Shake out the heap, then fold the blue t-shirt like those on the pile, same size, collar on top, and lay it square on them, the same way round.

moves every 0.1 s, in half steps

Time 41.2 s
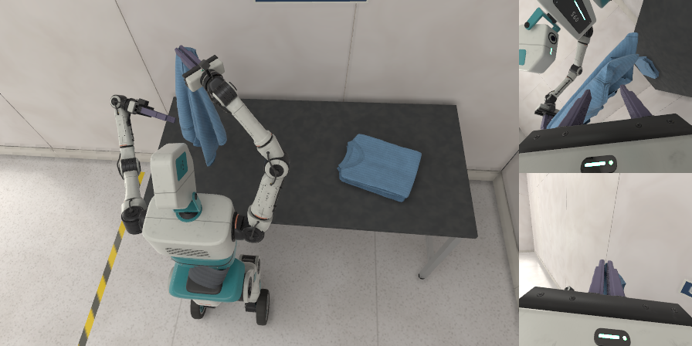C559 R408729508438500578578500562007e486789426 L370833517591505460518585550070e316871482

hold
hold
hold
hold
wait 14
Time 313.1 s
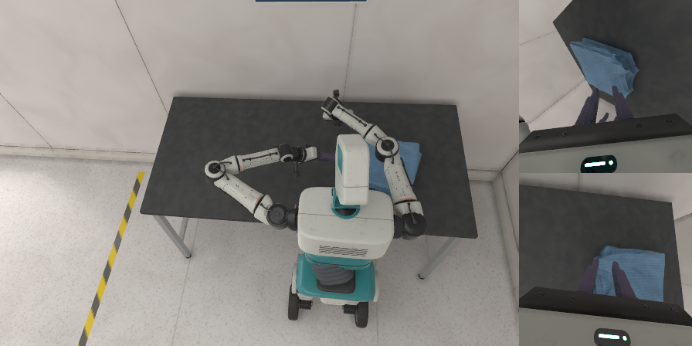C559 R568891537539589524588472462032e592835464 L545885490577560523436571528032e422838450

L517452518503502512500
L522452519504502509500
L522454519504502509500
L515472512
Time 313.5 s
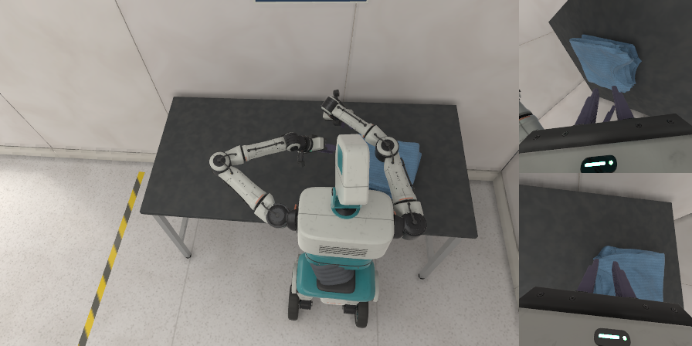C559 R568890537539589524588472462032e592835464 L549874494572566523430565531032e429831456

hold
L500498500
hold
R506500498501500502503
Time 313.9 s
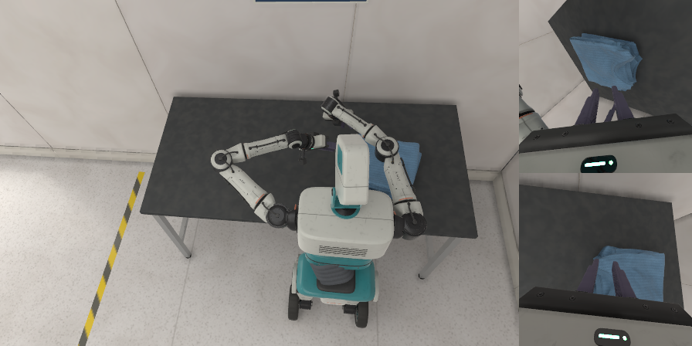C559 R568890537539589524588472462032e592835464 L550873495571566524430564531032e430830457

R531496492504500509500
R558492486507500517505e622484503
R574492482507500522500e638482490
R575494479506500523503e634496478
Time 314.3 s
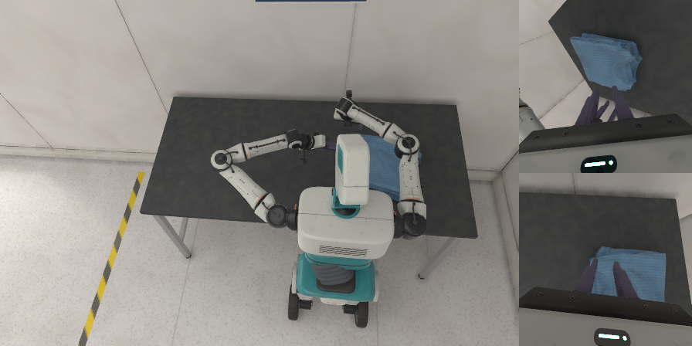C559 R579889534529591529591484461037e614832464 L550873495571566524430564531032e430830457

R574496477506500523500e626506469
R573496480508502523500
R575498479507502522500
R575498479507500522505
